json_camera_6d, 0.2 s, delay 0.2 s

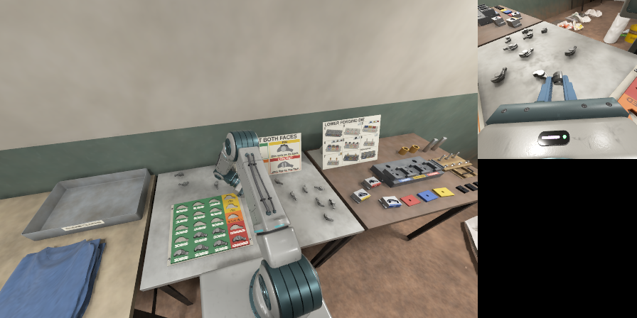R 94 193 873, 82 57 2, -42 63 -65, 20. Base. Camera 788, 0 -73 -68
{"arm": {"position": [0.094, 0.193, 0.873], "rotation": [0.384, -0.526, -0.759, -0.420, 0.633, -0.651], "gripper": 0.020}, "base": [0.000, 0.000, 0.000]}

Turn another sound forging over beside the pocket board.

{"arm": {"position": [0.073, 0.204, 0.895], "rotation": [0.455, -0.488, -0.745, -0.414, 0.624, -0.662], "gripper": 0.018}, "base": [0.000, 0.000, 0.000]}
